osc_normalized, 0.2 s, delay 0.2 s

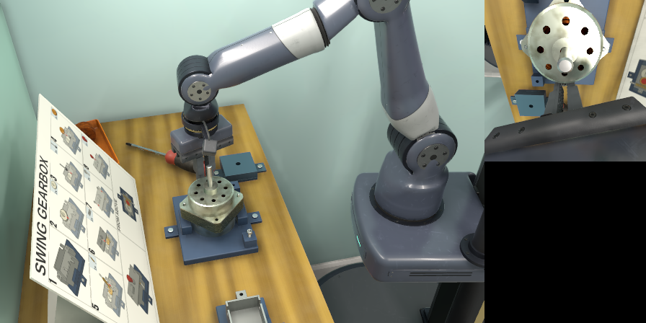R 505 68 84, 0 -1 -100, 85 52 -1, 10. Base. Camera 417 885 791, 1 -77 -63, -100 0 -1

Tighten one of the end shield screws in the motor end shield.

[-0.013, 0.001, 0.000, 0.000, -0.002, -0.538, 0.89, 0.000, 0.000, 0.000]
